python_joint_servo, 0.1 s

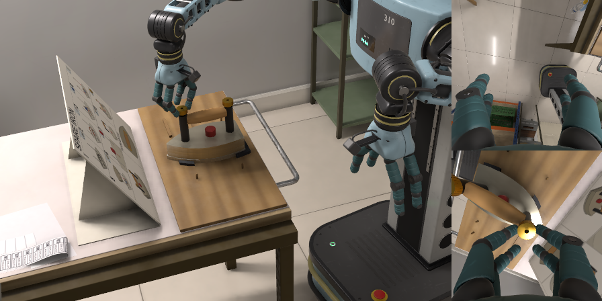R joints 95 34 -94 71 -85 91 -164, 573 -204 154, 0 0 -100, 93 37 0, 23, tips 19 -19 131, 19 20 131, -19 17 130, -19 -18 130. L joints 148 77 -129 102 105 -105 113, 412 410 277, 0 0 -100, 0 -100 0, 112, tips 19 66 131, 19 -66 131, -19 -66 131, -19 66 131. Torso joints 582. Base. Camera 1033 1129 1057, -32 -73 -60, -90 44 -6
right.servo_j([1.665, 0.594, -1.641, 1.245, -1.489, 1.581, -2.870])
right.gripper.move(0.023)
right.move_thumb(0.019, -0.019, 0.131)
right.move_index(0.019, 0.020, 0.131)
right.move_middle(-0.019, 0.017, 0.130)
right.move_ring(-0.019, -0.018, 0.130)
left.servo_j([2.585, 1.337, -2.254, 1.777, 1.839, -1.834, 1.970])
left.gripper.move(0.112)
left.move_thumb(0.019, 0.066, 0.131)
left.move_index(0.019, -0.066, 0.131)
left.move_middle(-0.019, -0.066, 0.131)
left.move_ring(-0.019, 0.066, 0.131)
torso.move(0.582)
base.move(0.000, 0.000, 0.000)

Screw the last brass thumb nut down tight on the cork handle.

right.servo_j([1.665, 0.594, -1.641, 1.246, -1.490, 1.581, -2.876])
right.gripper.move(0.005)
right.move_thumb(0.019, -0.008, 0.128)
right.move_index(0.019, 0.003, 0.125)
right.move_middle(-0.019, 0.003, 0.125)
right.move_ring(-0.019, -0.004, 0.125)
